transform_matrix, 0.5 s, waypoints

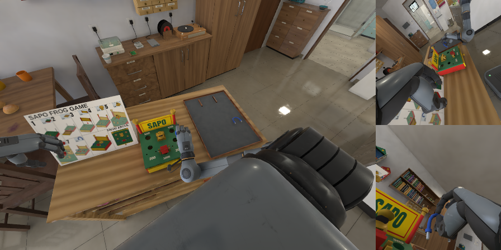R 457 -213 1033, 88 -34 -35, 30 -19 94, 0, tips 16 38 107, 25 54 110, 6 45 64, -14 43 57. L 514 256 1157, -2 0 -100, -17 98 0, 35, tips 17 -21 123, 26 -72 125, 6 -73 124, -15 -73 121. Base. Head -33 54. Camera 111 -40 1597, 49 -32 -81, -55 -84 0
right matrix: 0.380 0.298 0.876 0.457 0.923 -0.191 -0.335 -0.213 0.067 0.935 -0.348 1.033; gripper: 0.000; thumb: 0.016 0.038 0.107; index: 0.025 0.054 0.110; middle: 0.006 0.045 0.064; ring: -0.014 0.043 0.057
left matrix: -0.985 -0.173 -0.018 0.514 -0.173 0.985 -0.003 0.256 0.018 0.000 -1.000 1.157; gripper: 0.035; thumb: 0.017 -0.021 0.123; index: 0.026 -0.072 0.125; middle: 0.006 -0.073 0.124; ring: -0.015 -0.073 0.121
base: 0.000 0.000 0.000
head: -0.579 0.946

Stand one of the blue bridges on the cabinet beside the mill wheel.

right matrix: 0.267 0.192 0.944 0.455 0.952 -0.206 -0.227 -0.180 0.151 0.959 -0.238 1.005; thumb: 0.020 0.049 0.102; index: 0.024 0.043 0.103; ring: -0.013 0.043 0.057
left matrix: -0.985 -0.173 -0.018 0.514 -0.173 0.985 -0.004 0.256 0.018 0.000 -1.000 1.157; ring: -0.015 -0.072 0.121
head: -0.578 0.945
